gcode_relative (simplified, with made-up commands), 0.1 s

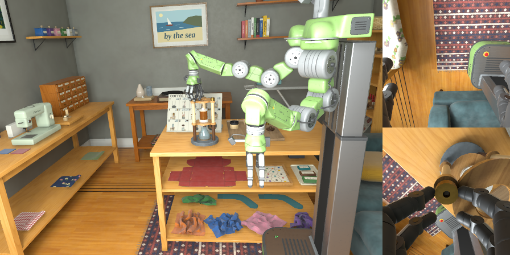R 640 -352 311, 0 0 -100, -62 -79 0, 26, tips 19 -20 146, 18 22 147, -18 21 146, -18 -21 146. L 326 475 218, 1 0 -100, 0 -100 0, 126, tips 18 74 147, 18 -74 147, -18 -74 147, -18 74 147. Base. Camera 394 1386 685, 15 -94 -31, -99 -14 -5

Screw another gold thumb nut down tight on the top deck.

T1 G91 G1 X0.0 Y0.0 Z0.0 A0.0 B0.0 C0.0 S8.5
T1 M100 (thumb) 0.0 0.3 -1.3
T1 M100 (index) 0.0 -2.6 -2.2
T1 M100 (middle) 0.0 -2.6 -1.9
T1 M100 (ring) 0.0 2.0 -1.9
